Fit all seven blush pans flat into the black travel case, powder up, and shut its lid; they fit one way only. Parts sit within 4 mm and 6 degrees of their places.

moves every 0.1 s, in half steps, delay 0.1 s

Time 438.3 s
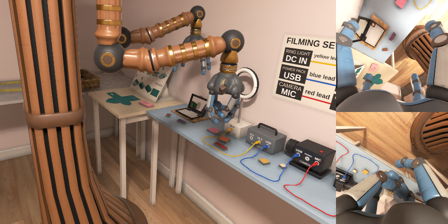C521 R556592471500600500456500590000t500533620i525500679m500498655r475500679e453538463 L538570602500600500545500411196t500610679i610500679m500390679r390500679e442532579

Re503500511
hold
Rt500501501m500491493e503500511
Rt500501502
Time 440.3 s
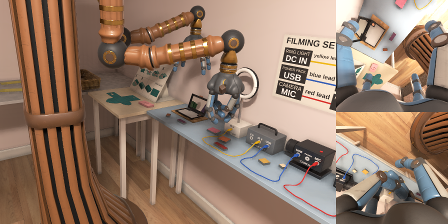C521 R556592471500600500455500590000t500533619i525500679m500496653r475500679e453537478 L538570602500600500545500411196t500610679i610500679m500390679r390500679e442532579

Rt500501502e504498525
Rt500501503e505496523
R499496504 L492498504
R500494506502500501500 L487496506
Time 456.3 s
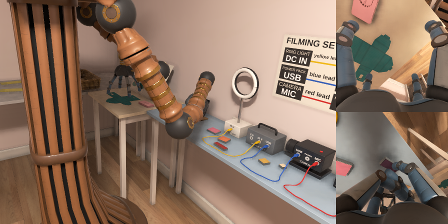C521 R539642584480594527445466576000t500532616i513500681m500494652r487500681e517600470 L431627670500600500545500411196t500610679i610500679m500390679r390500679e492573588

hold
hold
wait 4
R501482504500504500500
R501466509500510500500
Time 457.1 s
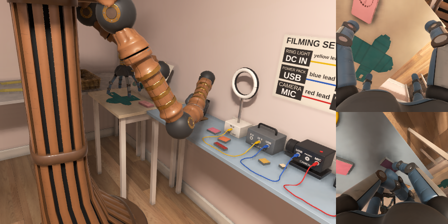C521 R539642584480594527445466576000t500532616i513500681m500494652r487500681e517600470 L431627670500600500545500411196t500610679i610500679m500390679r390500679e492573588

R502468513500522500500
R502476518500532500500
R502482524500536500500
R504488527501538498500
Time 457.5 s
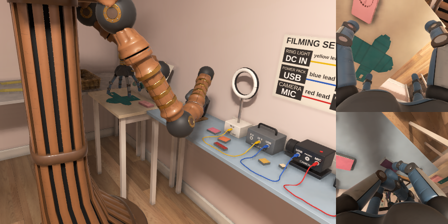C521 R540636587484594530457466584000t500532617i513500681m500494652r487500681e517600472 L431627670500600500545500411196t500610679i610500679m500390679r390500679e492573588

R504492527501538498500
R504494527503538499500
R504494527503538499500
R504496527501536498500
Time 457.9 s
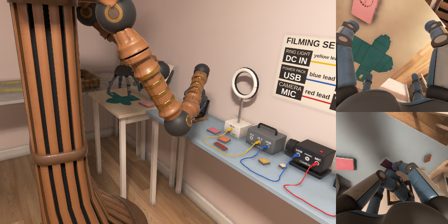C521 R542634593492594533480466592000t500532617i513500681m500494652r487500681e515601476 L431627670500600500545500411196t500610679i610500679m500390679r390500679e492573588

R503496528501536498500
R505496529500538500500
R505498529500538500500
R505498529501538498500
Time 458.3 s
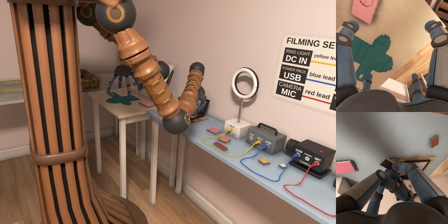C521 R543633599502594534506466594000t500532616i513500681m500494652r487500681e514600482 L431627670500600500545500411196t500610679i610500679m500390679r390500679e492573588

R503498528501536498500e504492527
R504498527503536499500e506490527
R504498527503538499500
R503498528501538498500
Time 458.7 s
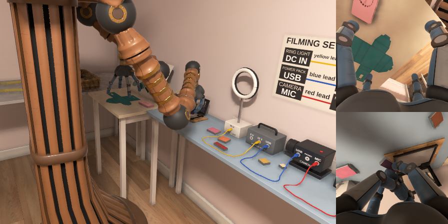C521 R545634607513594531536467587000t500532617i513500681m500494652r487500681e514599488 L431627670500600500545500411196t500610679i610500679m500390679r390500679e492573588

R505498529501538498500
R505500529501538498500
R503502528501536498500
R506502527501536498500
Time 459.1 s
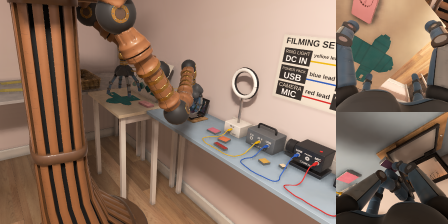C521 R547634613521594526557466575000t500532616i513500681m500494652r487500681e514596497 L431627670500600500545500411196t500610679i610500679m500390679r390500679e492573588

R504508527501532498500
R504512527503524499500
R503518518502514501500
R504520508
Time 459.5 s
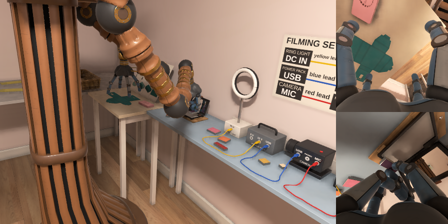C521 R548636620528594520575466557000t500532617i513500681m500494652r487500681e514593505 L431627670500600500545500411196t500610679i610500679m500390679r390500679e492573588

R501512503
hold
hold
hold
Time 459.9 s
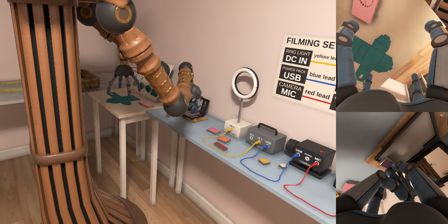C521 R549639622528594519576466555000t500532616i513500681m500494652r487500681e513592507 L431627670500600500545500411196t500610679i610500679m500390679r390500679e492573588

R497502495501500498500
R498506493
R497506495
R499504497
